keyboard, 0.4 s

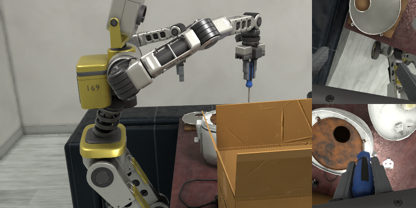R 325 493 1659, -3 100 0, 83 3 56, 24. L 74 576 2019, 0 100 0, 6 0 -100, 110. Base. Camera 817, -2 33 94, 100 7 0

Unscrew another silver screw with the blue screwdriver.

R> f1 k1 e35 x24
